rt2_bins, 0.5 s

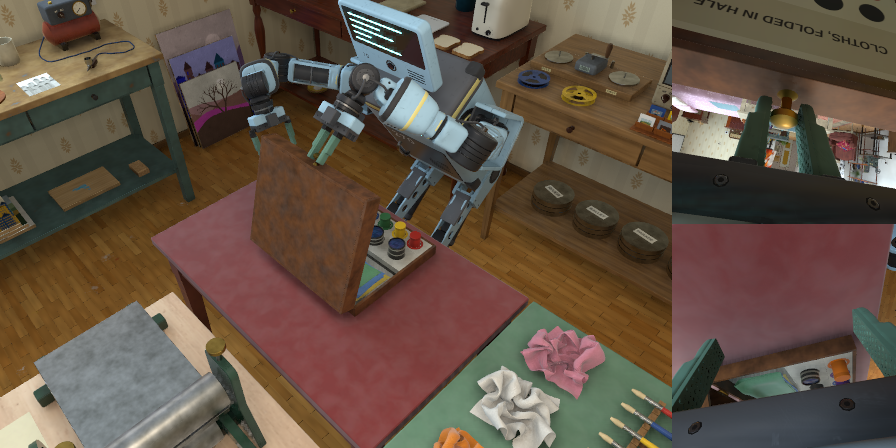R 501 -254 126, 4 42 -90, -100 10 0, 110. L 667 147 374, 74 -2 -67, 1 100 -2, 22. Base. Camera 1343 977 1126, -49 -56 -67, -73 68 -4

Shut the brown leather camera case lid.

0 128 128 128 128 128 128 1 98 128 117 128 137 129 221 128 128 128
